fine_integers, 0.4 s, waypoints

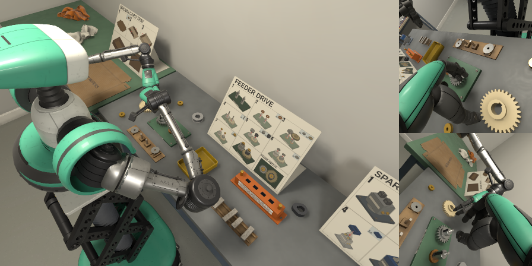R 334 48 204, 27 23 -94, 4 97 25, 10, tips 15 29 124, 15 64 125, 6 44 74, -10 41 66, -21 39 59. L 424 227 98, 2 -2 -100, 52 86 -1, 76, tips 15 -1 125, 24 -92 126, 6 -92 126, -10 -40 66, -21 -39 60. Base. Camera -30 -687 938, 43 51 -75, 76 -65 0
33398,4795,20375,1101,28560,3515,963,1518,2926,12426,1508,6401,12528,630,4377,7450,-967,4057,6613,-2128,3853,5934,42369,22740,9791,8369,30074,-217,7588,1509,-127,12460,2405,-9236,12560,623,-9195,12557,-1010,-4025,6574,-2116,-3911,5954,0,0,0

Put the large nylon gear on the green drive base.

33411,4749,20365,1104,28562,3516,950,1523,2940,12424,1563,6431,12520,624,4371,7451,-971,4067,6620,-2105,3851,5875,42766,26814,6118,8870,30042,-104,7569,1489,-96,12465,2395,-9263,12557,630,-9235,12543,-1016,-4023,6574,-2158,-3912,5902,-6,-10,0
